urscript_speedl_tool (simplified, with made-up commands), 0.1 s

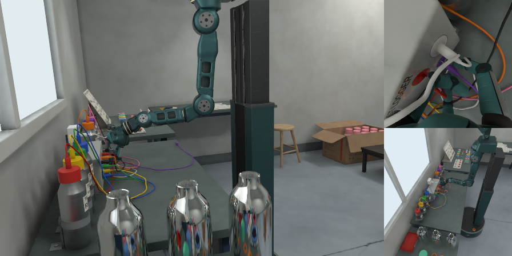R -389 394 1321, -48 87 4, 84 45 29, 34, tips 0 29 107, 20 12 151, -20 11 151. Base. Camera 447, -1 20 98, 100 5 0

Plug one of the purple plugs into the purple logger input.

speedl(in_tool([0.000, 0.000, 0.000, 0.00, 0.00, 0.00]), a=5)
rq_move(207)
set_thumb([0.000, 0.000, 0.000])
set_index([0.000, 0.000, 0.000])
set_middle([0.000, 0.000, 0.000])
set_base([0.000, 0.000, 0.00])
